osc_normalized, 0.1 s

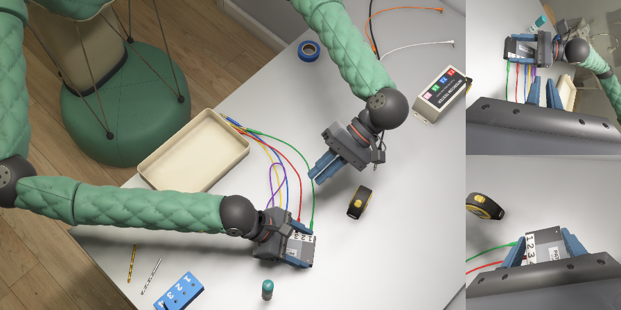R 1041 -283 28, 68 36 -64, 47 -88 1, 70. L 981 -173 158, -23 -79 -57, -77 -21 60, 13. Camera 1190 -681 1289, -30 34 -89, 78 63 -3

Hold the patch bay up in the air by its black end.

[0.000, 0.000, 0.000, 0.000, 0.000, 0.000, -0.08, 0.000, 0.000, 0.000, 0.000, 0.000, 0.000, 0.77]
